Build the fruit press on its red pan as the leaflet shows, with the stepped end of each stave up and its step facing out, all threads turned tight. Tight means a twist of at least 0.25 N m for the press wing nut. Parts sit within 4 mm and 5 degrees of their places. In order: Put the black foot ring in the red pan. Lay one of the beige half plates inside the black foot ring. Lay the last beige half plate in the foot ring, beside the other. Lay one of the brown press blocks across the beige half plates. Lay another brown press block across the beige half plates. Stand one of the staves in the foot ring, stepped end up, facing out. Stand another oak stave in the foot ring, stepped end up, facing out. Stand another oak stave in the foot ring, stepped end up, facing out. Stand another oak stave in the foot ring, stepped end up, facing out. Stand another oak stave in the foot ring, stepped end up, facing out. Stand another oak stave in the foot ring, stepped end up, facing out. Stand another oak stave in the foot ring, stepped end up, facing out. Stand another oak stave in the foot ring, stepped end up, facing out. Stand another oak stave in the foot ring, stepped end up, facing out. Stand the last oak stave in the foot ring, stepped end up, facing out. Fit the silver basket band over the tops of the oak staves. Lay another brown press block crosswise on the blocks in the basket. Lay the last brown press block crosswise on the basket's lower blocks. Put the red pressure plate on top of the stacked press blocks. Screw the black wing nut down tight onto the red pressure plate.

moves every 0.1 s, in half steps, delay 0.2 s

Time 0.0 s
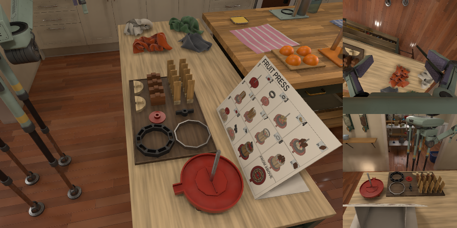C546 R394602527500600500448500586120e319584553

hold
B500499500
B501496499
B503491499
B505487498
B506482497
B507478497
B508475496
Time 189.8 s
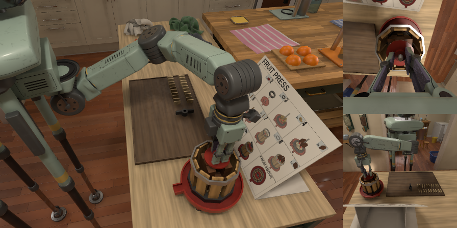C546 R533628338500600500525500403026e490588414

hold
R500502500500500500514
hold
hold
hold
hold
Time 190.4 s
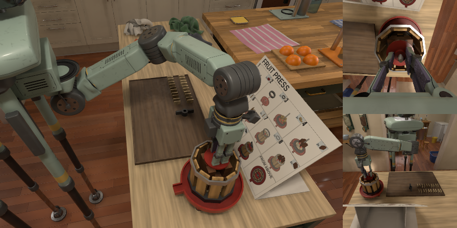C546 R533629338500600500525500403039e490589414

hold
R500488500
R500466500
R499452502
R498454506
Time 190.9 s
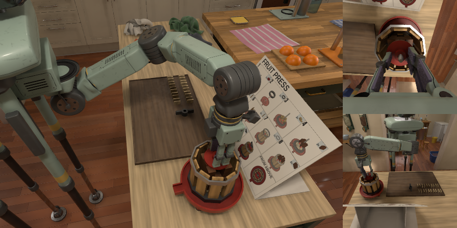C546 R533627338500600500525500403040e489587413

R495468523
R488486549
R483508579500502500500e486506579
R481528601
R479546612500504500503
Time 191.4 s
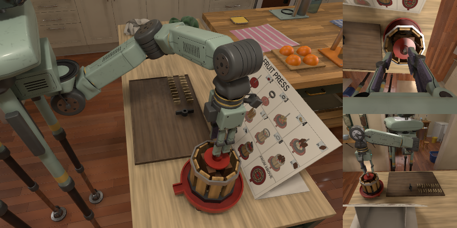C546 R531619345500600500525500403040e486585421

R478558616
R477562614501502503500
R477566614501502503500
R477566611501504503500
R477564611e446548589
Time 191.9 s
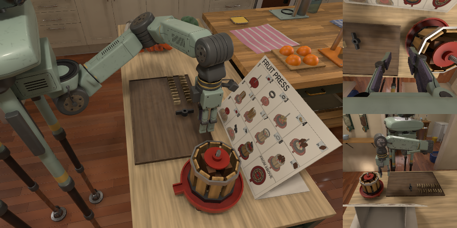C546 R525634377501600500522499402043e476592450

R477564611502502501500e439548585
R477564611500504500500e435548577
R476562608e432548570
R478558602502502501500
R483550586502502501500
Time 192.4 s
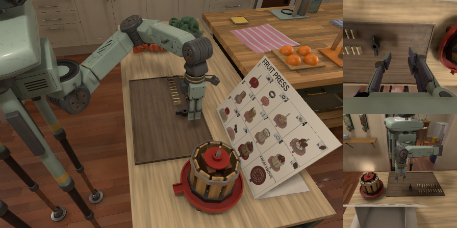C546 R519649403501600499519499402043e459605472

R487536565
R491522540
hold
hold
hold
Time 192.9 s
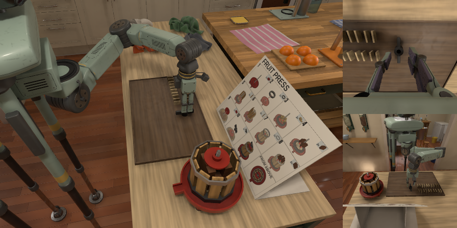C546 R516659420500600500518499402043e449611480

hold
R500518500
R500536500
R500544500
R500538500
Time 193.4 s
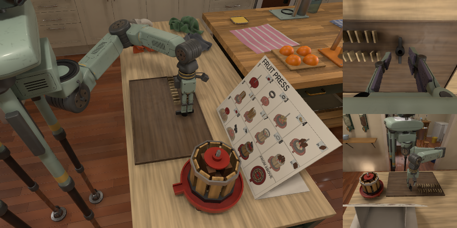C546 R516661420500600500518500402043e449613480

R500524500
hold
hold
R500498500500500500460
R500500500500500500460
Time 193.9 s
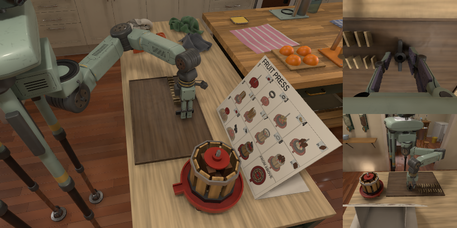C546 R516668420500600500518500402043e449615480

R500500500500500500460
R500500500500500500464
hold
hold
hold
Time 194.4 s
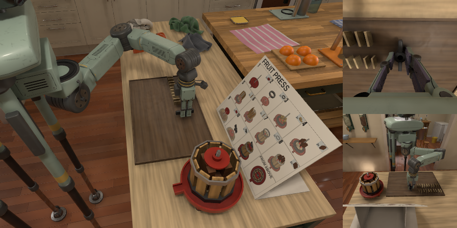C546 R516668420500600500518500402026e449615480

hold
hold
hold
R502482494
R502464485500502500500
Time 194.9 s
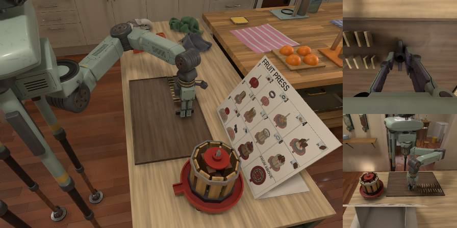C546 R516668420500600500518500402026e449615480

R507448459500504500500
R512440432500506500500
R519432408500510500500
R522430398500510500500e576462437
R522430391500510500500
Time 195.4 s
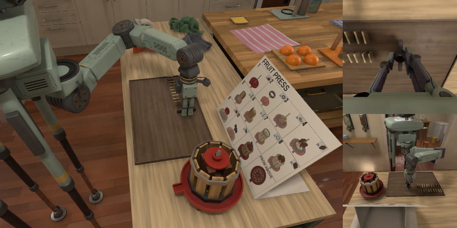C546 R518657410500600500515500401025e458607473

R522432391500510500500
R521432392500512500500
R522430391498512499500
R523434394498510499500
R523434394498510499500
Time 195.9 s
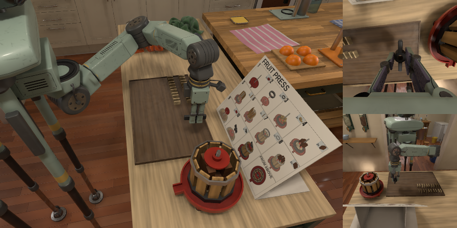C546 R524636379499600500504500400025e476596452

R522434391501510498500
R523436389499510497500
R521446392499510497500
R522456398498510499500
R517474421500508500500
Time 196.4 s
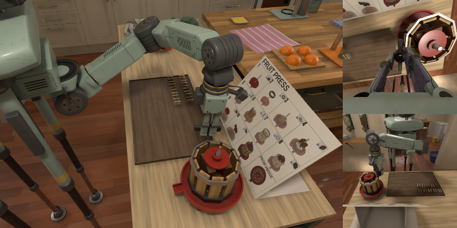C546 R530620350500600500495500400026e486587424

R515488443
R508498472499502497500
hold
hold
hold
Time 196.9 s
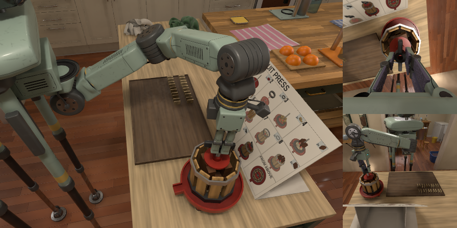C546 R533617337500600500491500400026e489586410

R502506501
R502510501
R502512501
R500512500
R500510500
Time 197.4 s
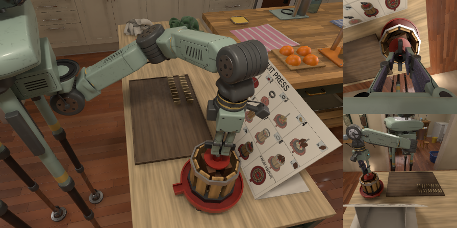C546 R533618338500600500491500400026e489586411

R500510500
R499506502
hold
hold
R499502502500534500500
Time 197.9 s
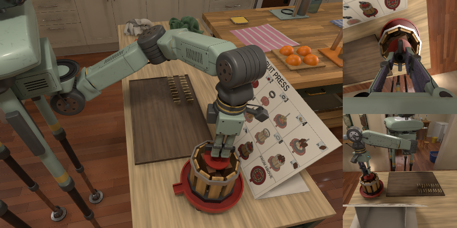C546 R534620338500600500491500400026e489587411

R499502502502566501500
R499502502502588501500e511524498
R499502502502594501500
R499502502502600501500
R497502501502606501500
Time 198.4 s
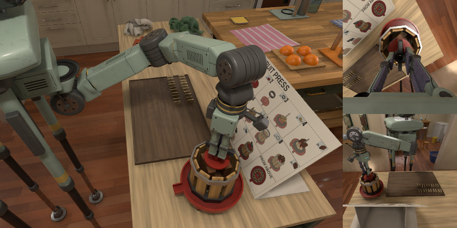C546 R534620338500600500433500426025e491591411

R497502501502608501500
R496502502502610501500
R496502502502608501500
R496502502502608501500e499498502
R496502502503602499500
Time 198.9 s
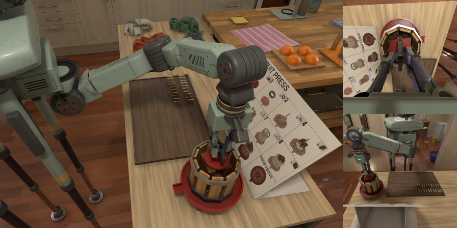C546 R534620337500600499400500504025e493595410

R496502502503598499500
R496502502502594501500
R496502502502582501500e495492504
R497502505502552501500
hold
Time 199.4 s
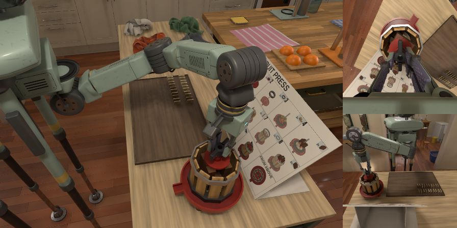C546 R534620337500600500440500580025e493595410

hold
hold
R497502505502500501540
R497502505502500501540
R498502503500502500540
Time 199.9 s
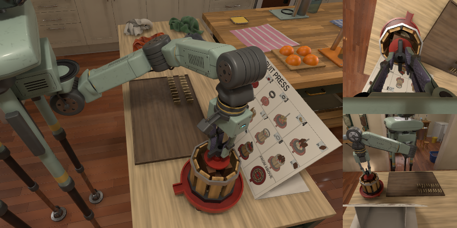C546 R534620337500600500443500582028e493594410

R500502500500502500540
hold
hold
hold
hold
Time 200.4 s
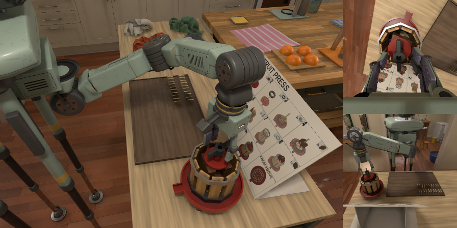C546 R534621338500600500444500583068e493594411

hold
hold
R477498499500490500500
R437498498500474500500
R415498507500462500500
R421500531500458500500e479482560
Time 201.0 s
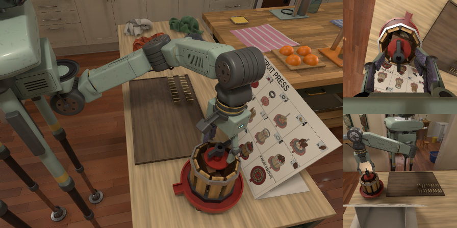C546 R530621338500600500440500580074e492593413

R452500550499458502500e475484565
R483500560499458502500
R520502551499458502500
R550502529501460503500
R563502498501458503500
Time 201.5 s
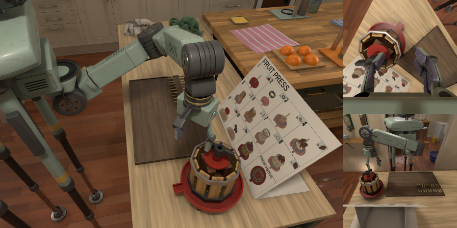C546 R518621348501600500413501549074e487590428

R562502461500458500500
R542502434501460498500
R513502416501460498500
R480502416499460497500
R450500430499460497500
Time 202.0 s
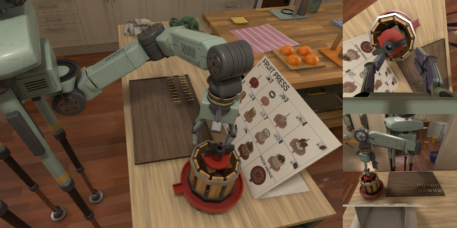C546 R531621341499600500402499517074e490588413

R432500462498460499500
R428502497498458499500
R447502531500458500500e496504547
R478500553499460502500e499516554
R515502555499460502500
